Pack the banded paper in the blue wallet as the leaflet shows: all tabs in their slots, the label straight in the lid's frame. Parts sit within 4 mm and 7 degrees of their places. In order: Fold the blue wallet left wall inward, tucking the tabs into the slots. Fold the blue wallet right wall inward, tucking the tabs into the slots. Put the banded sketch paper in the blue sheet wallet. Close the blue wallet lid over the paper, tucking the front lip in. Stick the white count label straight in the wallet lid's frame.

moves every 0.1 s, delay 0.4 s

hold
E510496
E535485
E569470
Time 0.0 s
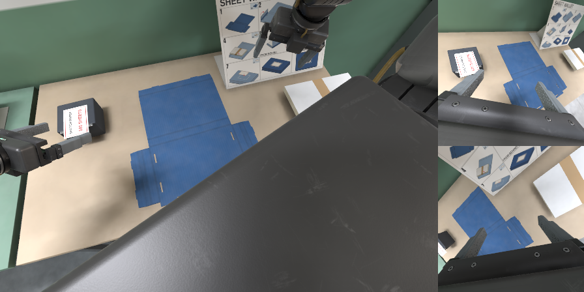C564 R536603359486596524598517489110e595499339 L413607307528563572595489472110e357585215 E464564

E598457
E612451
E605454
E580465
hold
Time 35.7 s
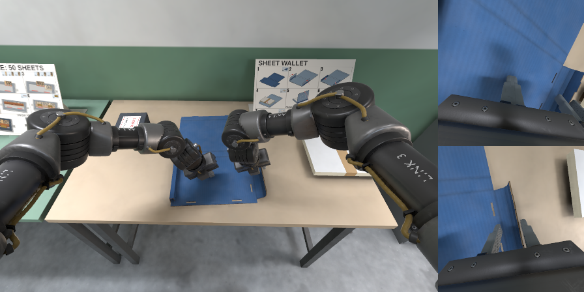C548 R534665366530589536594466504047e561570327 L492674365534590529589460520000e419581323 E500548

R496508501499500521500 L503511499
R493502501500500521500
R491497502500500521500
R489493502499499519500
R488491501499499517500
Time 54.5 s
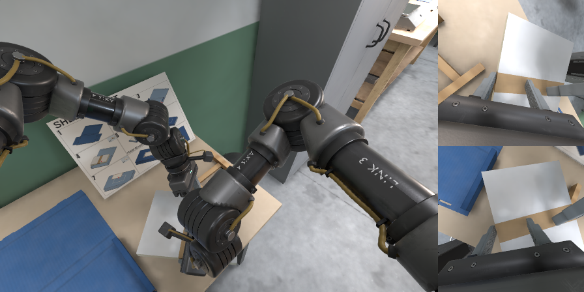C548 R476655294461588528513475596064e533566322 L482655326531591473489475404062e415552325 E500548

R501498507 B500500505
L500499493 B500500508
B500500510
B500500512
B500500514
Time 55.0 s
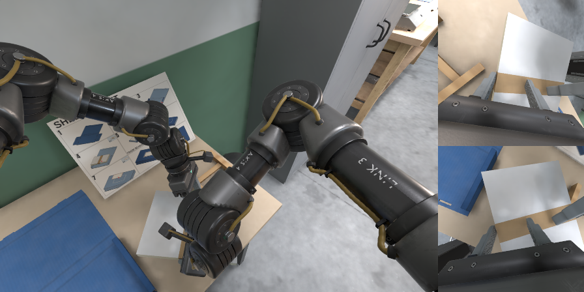C548 R476655294461588528513475596064e533566322 L482655326531591473489475404062e415552326 E500548

B500500515
B500500516
B500500517
B500500517
B500500517
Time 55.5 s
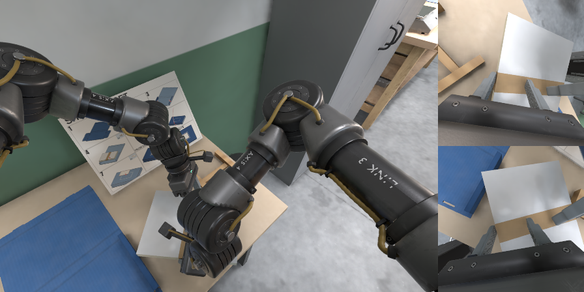C548 R476655294461588528513475596064e533566322 L482655326531591473489475404062e415552326 E500548

B500500517
B500500516
B500500515
B500500514
B500500513
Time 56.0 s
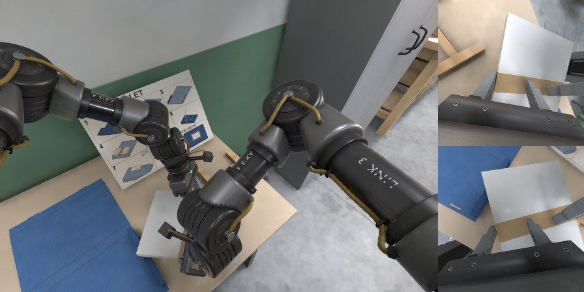C548 R476655294461588528513475596064e534566322 L482655326531591473489475404062e415552326 E500548

B500500511
B500500508
B500500506
hold
B501500502
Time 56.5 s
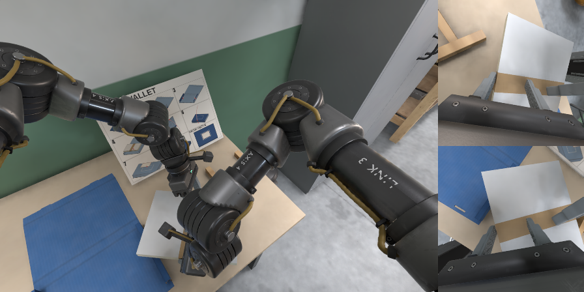C548 R476655294461588528513475596064e533566322 L482655326531591473489475404062e415552326 E500548

B501500502
B500500504
B500500506
B500500509
B500500512
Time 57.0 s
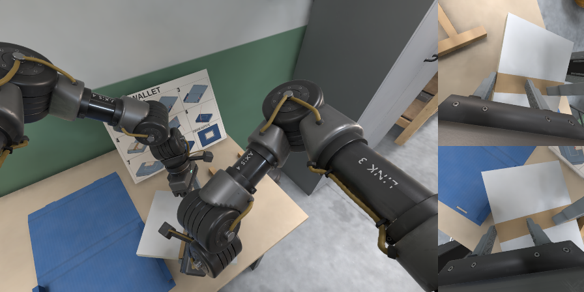C548 R476655294461588528513475596064e533566322 L482655326531591473489475404062e415552325 E500548

B500500514
B500500515
B500500516
B500500517
B500500517
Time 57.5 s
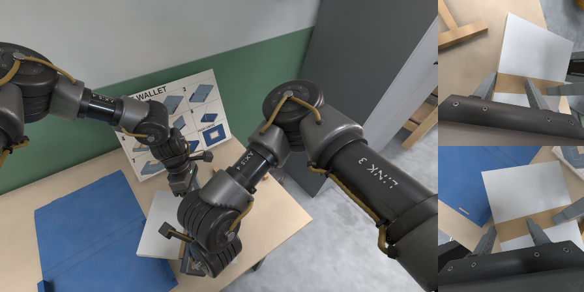C548 R476655294461588528513475596064e533566322 L482655326531591473489475404062e415552326 E500548

B500500517
B500500517
B500500516
B500500515
B500500514
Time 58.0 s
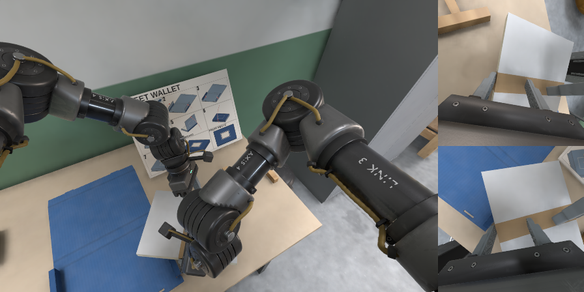C548 R476655294461588528513475596064e534566322 L482655326531591473489475404062e415552326 E500548

B500500512
B500500510
B500500508
B500500505
B500500502
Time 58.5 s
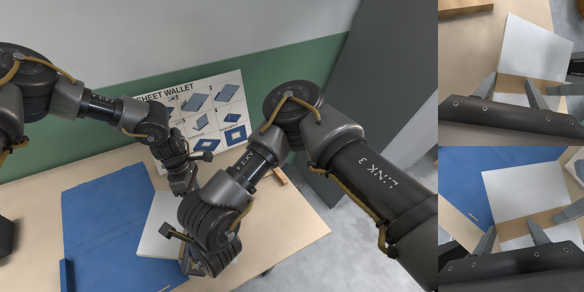C548 R476655294461588528513475596064e533566322 L482655326531591473489475404062e415552326 E500548

B500500501
B500500503
B500500505
B500500508
B500500510
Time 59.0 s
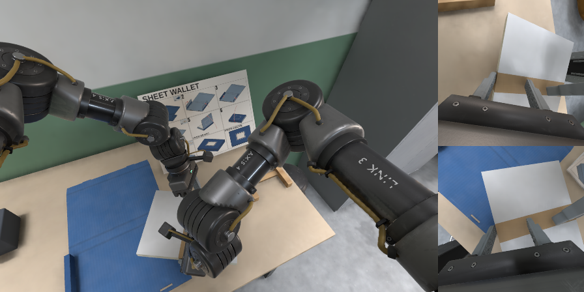C548 R476655294461588528513475596064e533566322 L482655326531591473489475404062e415552325 E500548

B500500512
B500500513
B500500515
B500500516
B500500517
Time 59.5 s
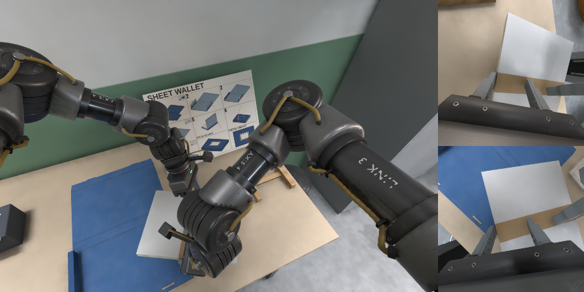C548 R476655294461588528513475596064e533566322 L482655326531591473489475404062e415552326 E500548

B500500518
B500500518
B500500517
B500500516
B500500515
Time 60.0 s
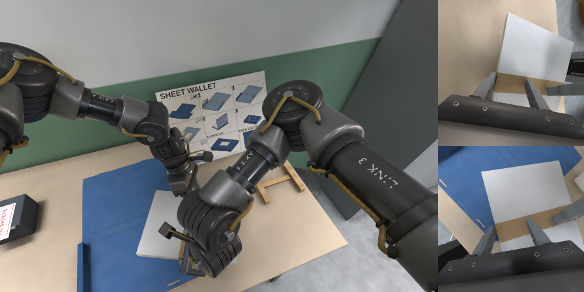C548 R476655294461588528513475596064e534566322 L482655326531591473489475404062e415552326 E500548

B500500513
B500500511
B500500509
B500500507
B500500504
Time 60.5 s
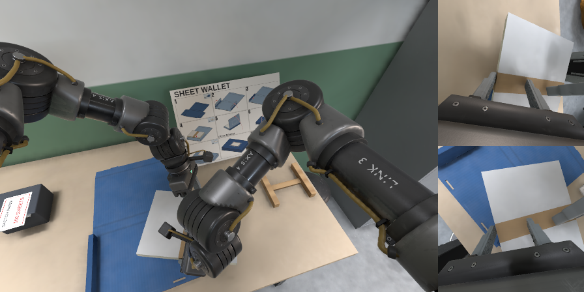C548 R476655294461588528513475596064e533566322 L482655326531591473489475404062e415552326 E500548

hold
B500500501
B500500503
B500500506
B500500509
